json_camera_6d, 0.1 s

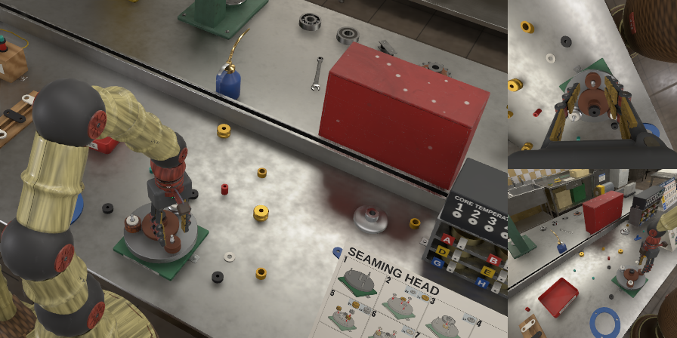R -197 147 1672, -5 68 73, -87 34 -37, 54. Base. Camera 1467, 5 -68 -73
{"arm": {"position": [-0.197, 0.147, 1.672], "rotation": [0.499, 0.649, -0.574, -0.865, 0.337, -0.371], "gripper": 0.054}, "base": [0.000, 0.000, 0.000]}

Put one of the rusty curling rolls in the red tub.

{"arm": {"position": [-0.199, 0.164, 1.693], "rotation": [0.499, 0.653, -0.570, -0.865, 0.332, -0.376], "gripper": 0.054}, "base": [0.000, 0.000, 0.000]}
